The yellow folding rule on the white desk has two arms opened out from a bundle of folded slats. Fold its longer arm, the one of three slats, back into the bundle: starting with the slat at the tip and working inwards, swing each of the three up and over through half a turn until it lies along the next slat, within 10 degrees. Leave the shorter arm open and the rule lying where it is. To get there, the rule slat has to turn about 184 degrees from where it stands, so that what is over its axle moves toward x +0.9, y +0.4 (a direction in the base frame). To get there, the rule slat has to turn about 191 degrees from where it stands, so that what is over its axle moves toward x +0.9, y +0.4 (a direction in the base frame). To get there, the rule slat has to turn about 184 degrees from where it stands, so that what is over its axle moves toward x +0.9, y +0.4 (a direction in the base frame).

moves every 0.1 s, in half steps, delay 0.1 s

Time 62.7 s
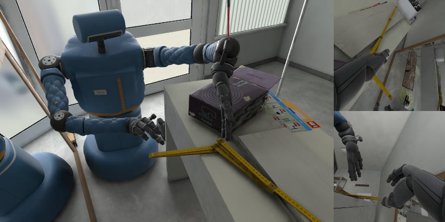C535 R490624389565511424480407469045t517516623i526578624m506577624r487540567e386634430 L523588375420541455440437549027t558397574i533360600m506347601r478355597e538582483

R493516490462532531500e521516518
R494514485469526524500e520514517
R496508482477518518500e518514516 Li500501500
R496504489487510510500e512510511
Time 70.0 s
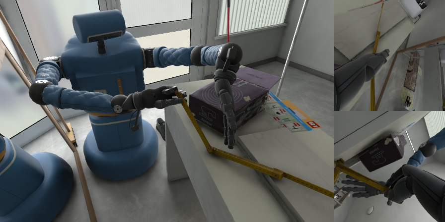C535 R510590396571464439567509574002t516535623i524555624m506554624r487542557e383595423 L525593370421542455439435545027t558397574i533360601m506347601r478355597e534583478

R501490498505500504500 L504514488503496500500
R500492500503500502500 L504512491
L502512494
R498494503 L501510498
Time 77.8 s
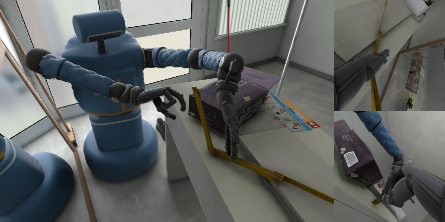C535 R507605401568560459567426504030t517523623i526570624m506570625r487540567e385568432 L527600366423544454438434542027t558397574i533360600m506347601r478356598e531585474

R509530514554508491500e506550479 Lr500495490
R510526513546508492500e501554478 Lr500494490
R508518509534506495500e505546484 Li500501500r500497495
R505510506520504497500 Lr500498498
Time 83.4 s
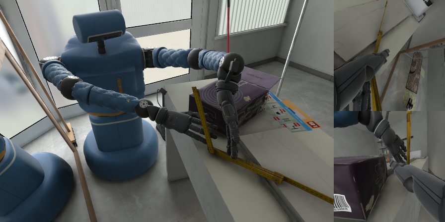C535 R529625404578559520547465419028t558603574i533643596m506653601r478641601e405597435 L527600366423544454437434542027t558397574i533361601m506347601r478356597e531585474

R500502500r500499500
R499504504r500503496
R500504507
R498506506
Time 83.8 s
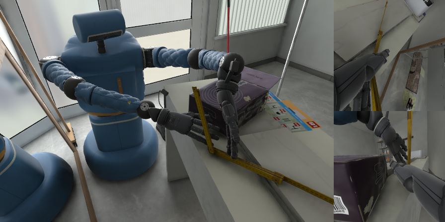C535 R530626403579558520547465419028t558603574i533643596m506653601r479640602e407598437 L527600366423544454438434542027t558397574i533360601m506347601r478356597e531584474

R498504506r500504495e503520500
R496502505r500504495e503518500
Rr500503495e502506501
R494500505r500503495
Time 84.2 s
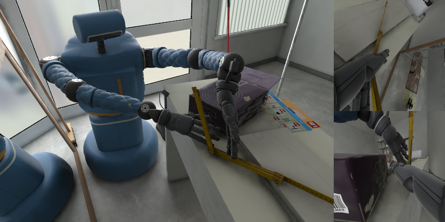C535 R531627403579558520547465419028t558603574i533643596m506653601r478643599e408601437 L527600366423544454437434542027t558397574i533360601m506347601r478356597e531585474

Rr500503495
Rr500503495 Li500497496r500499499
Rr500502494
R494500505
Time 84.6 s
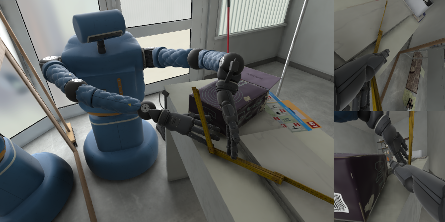C535 R531627404579559520547465419028t558603574i533643596m506653601r478644598e408601437 L527600366423544454438434542027t558397574i533360600m506347601r478356597e531585474

R494500505r500500496
R495500504 L498498503
R495500504r500501498 L496492505r500498498
Rr500501499 L497476510499500502500r500498498
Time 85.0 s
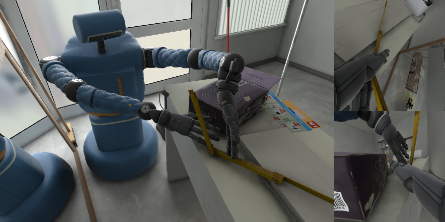C535 R531628404578559520547465419028t558603574i533643596m506653601r478644594e408601437 L527600366423544454438434542027t558397574i533360600m506347601r478356598e530584474

L498458519495502496500r500498498
R492498507r500500501 L498450529487506490500r500501501
L498452536480510483500
Rr500499502 L496458542477512480500
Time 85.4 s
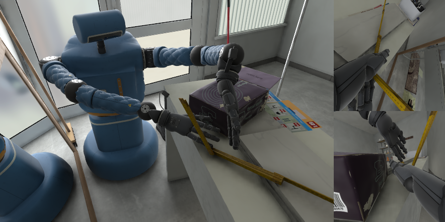C535 R531628403579558520547465419028t558603574i533643596m506653601r478646592e408602437 L528592371423545454436440549027t558397574i533360600m506347601r478355596e534582478

Rr500499502 L488462549477514480500e541500556
Rr500499503 L487468555477514480500
L483472560476512479500
Rr500499503 L479482564476512479500
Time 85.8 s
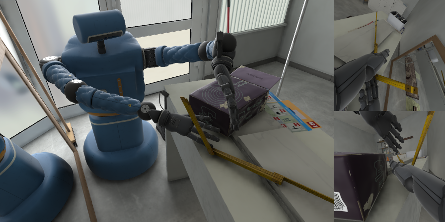C535 R531628403579558520547465419028t558603574i533643596m506653601r478646594e407602436 L526584381426548453434461564027t558397574i533360600m506347601r478355597e544582491

L474488568477514480500
Rr500498503 L469494572477514480500
Rr500497504 L466500572477514480500
L463508570478514479500e521524566
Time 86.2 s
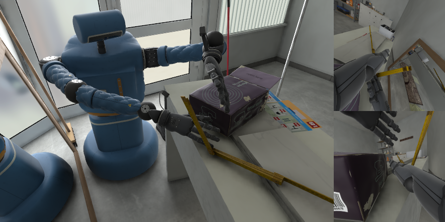C535 R531628403579558520547465419028t558603574i533643596m506653601r478646595e408602436 L520583396430551450436485575027t558397574i533360600m506347601r478355597e552587508

L460514567478514479500e515520561
Rr500497504 L455516561477514480500i500501500
L453520552479514482500i500497496
Rr501496504 L452524537479514482500
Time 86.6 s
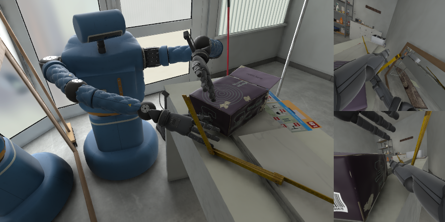C535 R531628403579558520547464419028t558603574i533643596m506653601r478645597e408602437 L512586410433553448443509582026t558397574i533362602m506347601r478355597e556592523

Rr501494506 L452522524477514480500
Rr501496504 L451522506478512479500
Rr500499501 L452518491477512480500
L459514484482512484500i500501500
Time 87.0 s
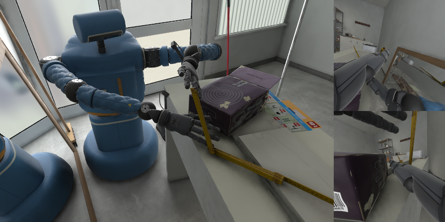C535 R531627403579559519547464419028t558603574i533643596m506653601r478643598e408602437 L502592414436554445454532583027t558397574i533360600m506347601r478355597e557596528

Rr500499501 L470508483487508488500
L484500488492504494500i500497496
hold
L499496502
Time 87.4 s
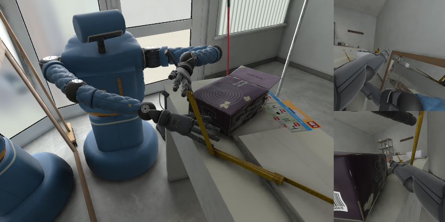C535 R531628403579559520547464419028t558603574i533643596m506653601r478645597e408602437 L497594411437553443461542582026t558397574i533362602m506347601r478355597e556597523

hold
hold
Li500497496
L498498499
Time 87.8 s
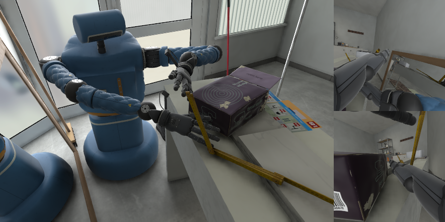C535 R531628403579559520547464419028t558603574i533643596m506653601r478645597e408602437 L497594411437553443461542582027t558397574i533361601m506347601r478355597e556597523

hold
hold
hold
Rr500497503
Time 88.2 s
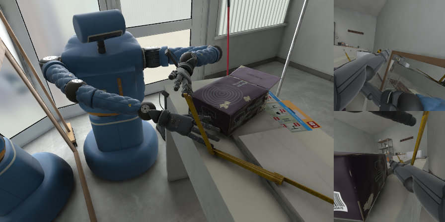C535 R531628403579559520547464419028t558603574i533643596m506653601r478645596e408602437 L497594410437553443461542582027t558397574i533361601m506347601r478355597e556597523

Re500510500
R496500509
hold
R497500508
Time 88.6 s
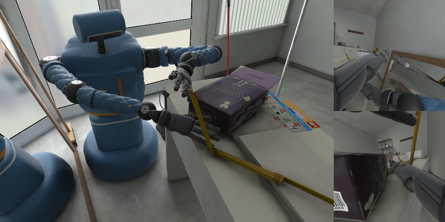C535 R531628404579559520547464419028t558603574i533643596m506653601r478644597e408603437 L497594410437553443461542582027t558397574i533360601m506347601r478355597e556597523

Re503512502
R496500509
hold
hold
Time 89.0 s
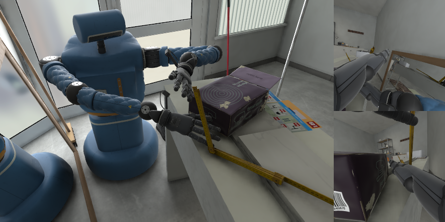C535 R531628404579559520547464419028t558603574i533643596m506653601r478644597e408605437 L497594410437553443461542582027t558397574i533360601m506347601r478355597e556597523

Rr501497503
hold
Rr501497504
Rr501496505 L503498500498500499500
Rr501497504 L514502498495500496500
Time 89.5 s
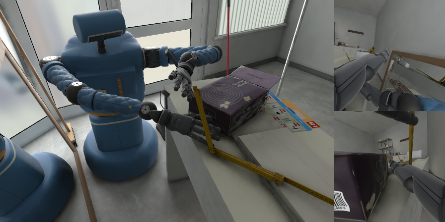C535 R531628404579559520547464419028t558603574i533643596m506653601r478644597e408605437 L497594410437553443461542582027t558397574i533360601m506347601r478355597e556597523

L520500493494500495500
L517494488
L510490487
L508490489
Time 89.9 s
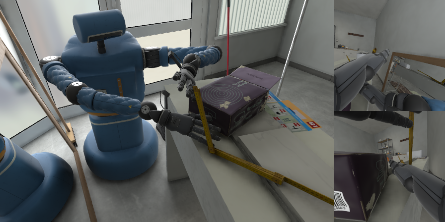C535 R531628404579559519547464419028t558603574i533643596m506653601r478644597e408605437 L501594408439553442462545581027t558397574i533360600m506347601r478355597e556598523

L506490492502500501500
L506490492503500502500
Rr501498503 L507488490504500505500e499488492
L510484487507498508500
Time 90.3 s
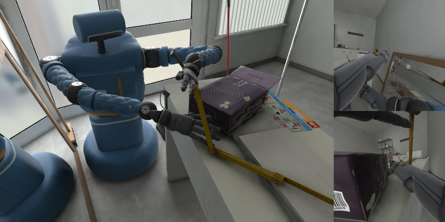C535 R531628404579559519547464419028t558603574i533643596m506653601r478644597e408605437 L503593406438553442462544581027t558397574i533360600m506347601r478355597e556597522

L513480482510498510500m500500501
R494500505r501494506 L516480479510498513500m500499500
L518480476512498514500
Rr501495504 L522480474515496516500m500500499
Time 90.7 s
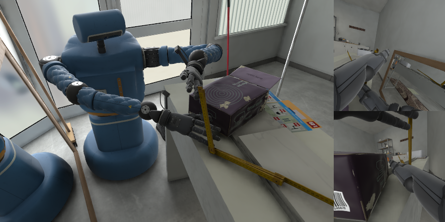C535 R531628404579558520547464419028t558603574i533643596m506653601r478644598e408604437 L505589402434552445458535584026t558397574i533360600m506348603r478355597e555593519

Rr500499501 L523482470515494516500m500502502
Rr500499500 L524482468515494516500m500501500
Rr500499500 L521484468518494516500m500497496
Rr500499501 L518486469516492515500
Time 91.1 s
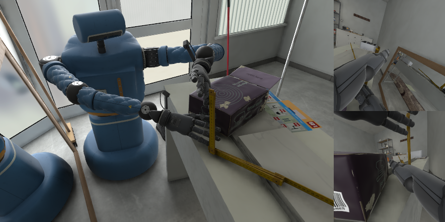C535 R532628404579559519547464419028t558603574i533643596m506653601r478644598e408604437 L511586396430549449452519585025t558397574i533360600m506350605r478355597e554591513

Rr501497502 L517490470515492514500r500501500
Rr501497503 L516492472514492511500
L512496477514492508500e487484470
L507496480510494507500i500501500
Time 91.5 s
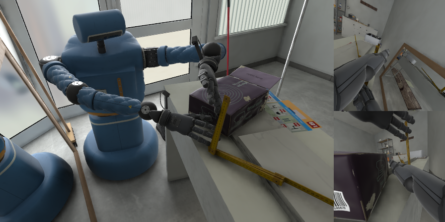C535 R532628404579559520547464419028t558603574i533643596m506653601r478643597e408604437 L515584389427548451446504584027t557397574i533360600m506348602r478356597e552588506

Rr500499502 L504496488506496505500i500497496r500499500
L501498496
Rr501498503 Lr500501501
Lr500501501
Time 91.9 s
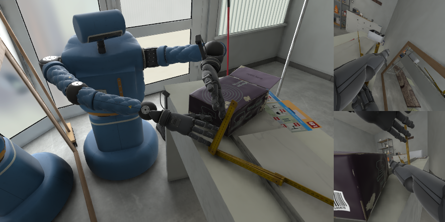C535 R532628404579559520547464419028t558603574i533643596m506653601r478644597e408604437 L517584386427548452444497582027t558397574i533361601m506347601r478355596e550586503

Lm500499499r500501501
Rr500499502 L500496497502498501500i500501500
L504498491505496504500i500497496
L509500482511496506500
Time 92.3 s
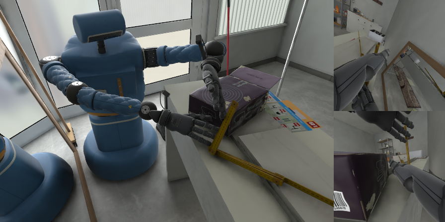C535 R532628404579559520547464419028t558603574i533643596m506653601r478645597e408604437 L517584385427548451443496582026t558397574i533362602m506347602r478356597e550586502

Rr500500501 L514502475514494508500
L514504471516490509500
L513508470517488508500
Rr501498502 L510512470516488505500i500501500
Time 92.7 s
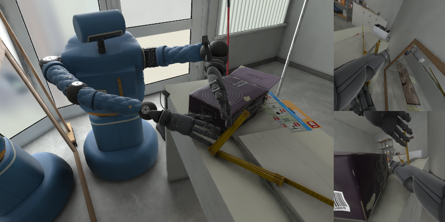C535 R532628404579558520547464419028t558603574i533643596m506653601r478644597e408604437 L520585379427549453439483577027t558397574i533360600m506347601r478356598e547584496

Rr500499501 L512516471516488505500
Rr500499501 L510520473518488503500i500497496m500498499r500499500
Rr500500499 L507524478516490502500
L504524481513490500500
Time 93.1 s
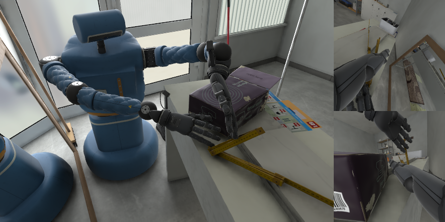C535 R532627404579558519547464419028t558603574i533643596m506653601r478643599e408604437 L523590372429553453433472569026t558397574i533362602m506346601r478355597e542582488

L504526481513490500500r500499499
Rr500500498 L500526483513490500500e475494466
Rr500500498 L499524484513492500500
Rr500501497 L498518489513494500500r500502502
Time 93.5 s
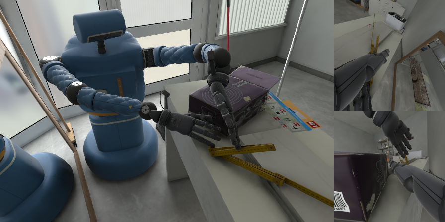C535 R532627404579558519547464419028t558603574i533643596m506653601r478643599e408605437 L524596368433558454428466561027t558397574i533360601m506347601r478353594e538581483

Rr500501496 L497520490513494500500
Rr500502495 L499516492510494500500m500500499r500502501
Rr500502494 L498514493509494502500r500503503
Rr500501496 L498512496509496502500m500498497r501504504
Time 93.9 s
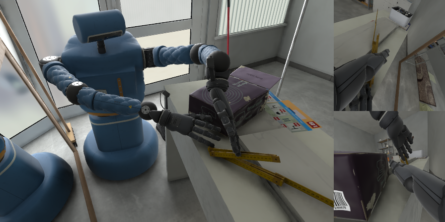C535 R532628404579559520547464419028t558603574i533643596m506653601r478644595e408605437 L525600365435562456426462555026t558397574i533360601m506348602r478354594e533580478

L497508498508496503500r500503503
L498502499m500498498r500503503
Rr500501500 L498500503502498501500m500498498r501505506
Lm500497497r501506506
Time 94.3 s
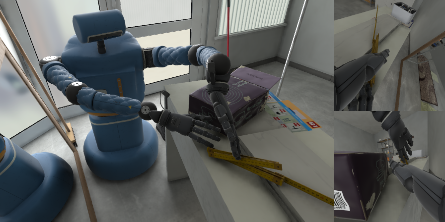C535 R531628404579559520547465419028t558603574i533643596m506653601r478645593e408604437 L525602364435563457425459552026t558397574i533360601m506348602r478355595e531581475

Rr500500501 Lr501506506
Rr500500502 Lr501504504
L497498508501506498500r501504505
L499502514502518491500r501504506
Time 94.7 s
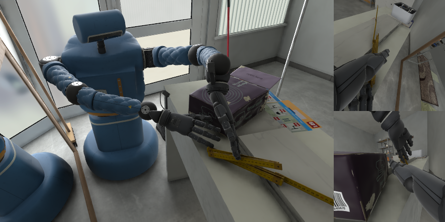C535 R531628404579559520547465419028t558603574i533643596m506653601r478646594e408604437 L525602365436564458425460553026t558397574i533360600m506348603r478356595e531581476

L502506521502526487500r501505506
Rr501499502 L501506526502530484500r501504505
L495500526501524488500r500502502
L489492522m500498497
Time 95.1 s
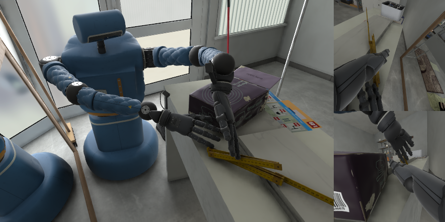C535 R532628404579558520547465419028t558603574i533643596m506653601r478646595e408604437 L526604369436571472434466567027t558397574i533360600m506346600r478358600e532582476

Rr501497504 L482488517m500500499r500499500
L475490514500500500500m500502502r500497497
L477494510
L481500508r500500499e500500500
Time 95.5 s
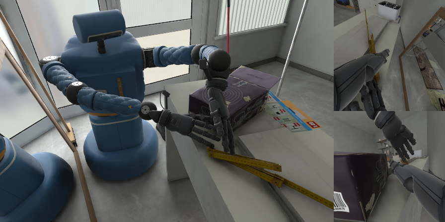C535 R531628404579558520547465419028t558603574i533643596m506653601r478645596e408604437 L522603373436572473435467568027t558397574i533360600m506346600r478357599e535581479

Rr501498503 L486502505r500501500e497498498
Lr500497496
Rr501497503 L496498502
Rr501495505
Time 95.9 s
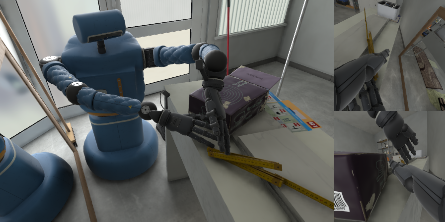C535 R532628404579558520547464419028t558603574i533643596m506653601r478645597e408605437 L520604373435572473435467568027t558397574i533360600m506347601r479360602e535580480

Rr501496504
Rr501499501
hold
Rr500500499 Li500501500
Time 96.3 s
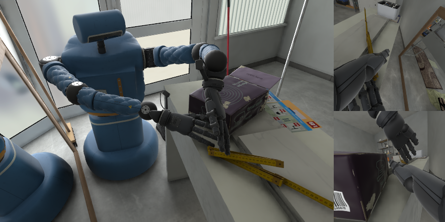C535 R532628404579559520547464419028t558603574i533643596m506653601r478643598e408604437 L520604373435572473435467568027t558397574i533360600m506347601r479359601e535580481

Li500497496
L498496503
Rr501498502
hold
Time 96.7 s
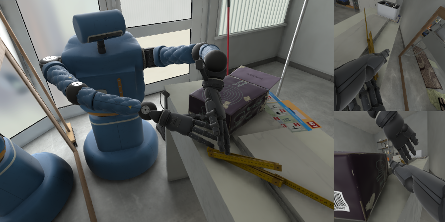C535 R531628404579559520547464419028t558603574i533643596m506653601r478644596e408604437 L520604373435572473435467568027t558397574i533360600m506347601r478359601e535581481

hold
Li500501500
L496500505498502496500i500497496
L496508512497506490500
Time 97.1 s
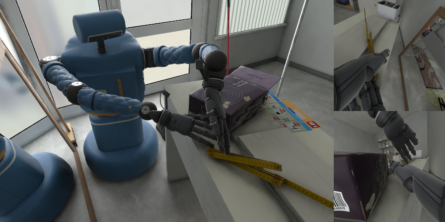C535 R531628404579559520547464419028t558603574i533643596m506653601r478644597e408604437 L520604373436572473435467568026t558397574i533362602m506347601r478359601e536580481

L495514516495508486500
L496514512495508486500
Rr501499503 L495510506497506490500
L493508500499504494500i500501500
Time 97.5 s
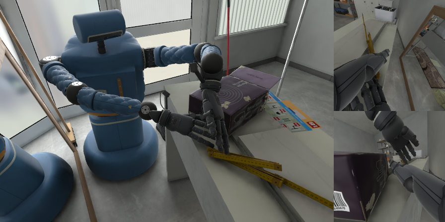C535 R531628404579559520547464419028t558603574i533643596m506653601r478644597e408604437 L520607376441577474436475573027t558397574i533360600m506347601r478359601e538581484

Rr501499502e500512500 L492506497
R492498504r501497504 L491508496i500497496r500497495
Rr501496505 L494510495r500497495
R492498504r501500500 L494512495r500497494
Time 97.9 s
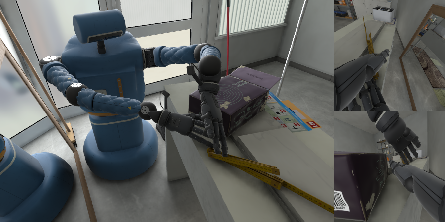C535 R531628404579559520547465419028t558603574i533643596m506653601r478643599e408606437 L519609375442578475436477574026t558397574i533362602m506347601r478358600e538582483

Rr500500499 L495508494r500500499
R492494507r500500499 L495502496r500499498
R491494506 L497502498
Rr499505494 L498504499r500499499
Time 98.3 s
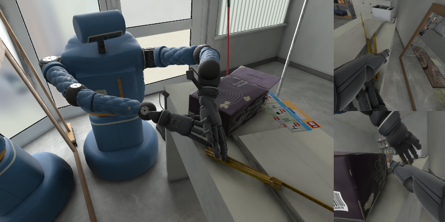C535 R531628404579558520547465419028t558603574i533643596m506653601r479639603e407606436 L518611373442578475437476574027t558397574i533360601m506347601r478356597e537583482

R495498504 L497504500
hold
L499502502
Rr500499500 L499502502
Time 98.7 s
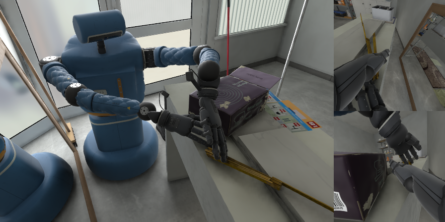C535 R531628403579558520547465419028t558603574i533643596m506653601r478642600e407606436 L518612373442578475437477574027t558397574i533360601m506347601r478356597e537584481

hold
hold
Rr499505494
hold
R492496507 Lm500500501
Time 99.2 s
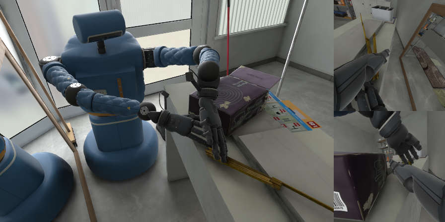C535 R531628403579558520547465419028t558603574i533643596m506653601r479639603e407606436 L518612373442578475437477574027t558397574i533360601m506347601r478356597e537584481

hold
hold
R490498510r500499500 L501504508502506497500m500502502r500500501
R482498517 L500508513504514491500m500503503
